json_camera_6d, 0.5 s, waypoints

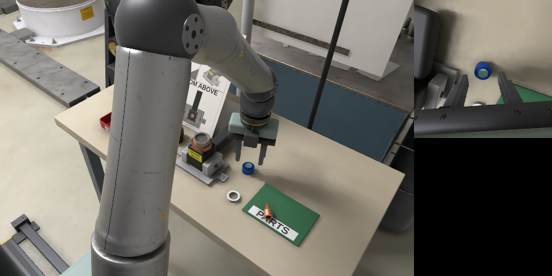R 108 49 863, -1 73 68, 97 17 -17, 47. Camera 674, 0 -73 -68
{"arm": {"position": [0.108, 0.049, 0.863], "rotation": [0.239, -0.658, 0.714, 0.971, 0.166, -0.172], "gripper": 0.047}}

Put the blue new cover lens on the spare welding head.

{"arm": {"position": [0.108, 0.071, 0.884], "rotation": [0.239, -0.658, 0.714, 0.971, 0.165, -0.172], "gripper": 0.047}}
